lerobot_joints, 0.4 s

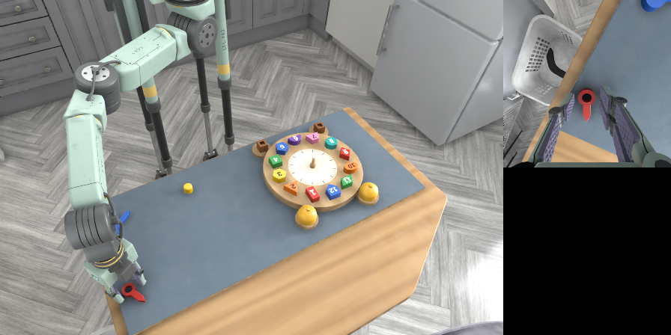R joints 63 95 -99 54 -80 86 140, 765 -404 36, 0 0 -100, -49 87 0, 43. Torso joints 577. Base. Camera 1205 -324 838, -58 31 -75, 47 88 0
{"j1.pos": 63.4, "j2.pos": 95.3, "j3.pos": -99.5, "j4.pos": 53.9, "j5.pos": -80.1, "j6.pos": 85.6, "j7.pos": 140.1, "grip.pos": 36, "t1.pos": 577.2, "forward.pos": 0.0, "left.pos": 0.0, "turn_left.pos": 0.0}

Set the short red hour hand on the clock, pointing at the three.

{"j1.pos": 63.4, "j2.pos": 94.9, "j3.pos": -99.7, "j4.pos": 54.0, "j5.pos": -80.4, "j6.pos": 85.1, "j7.pos": 140.1, "grip.pos": 36, "t1.pos": 577.2, "forward.pos": 0.0, "left.pos": 0.0, "turn_left.pos": 0.0}
